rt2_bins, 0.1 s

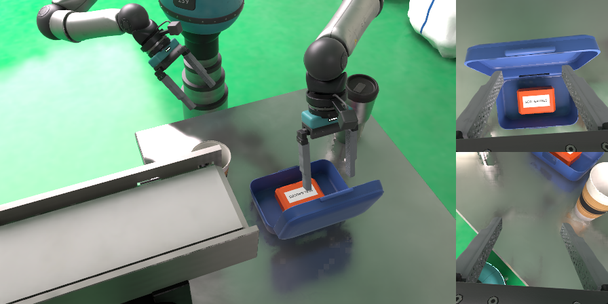R 286 147 129, 6 75 -66, 100 -9 0, 80. L 452 507 194, 27 27 -93, 71 -71 0, 80. Camera 1006 556 883, -59 -27 -76, -42 91 0

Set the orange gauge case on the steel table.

0 128 128 128 128 128 128 0 128 128 128 128 128 129 0
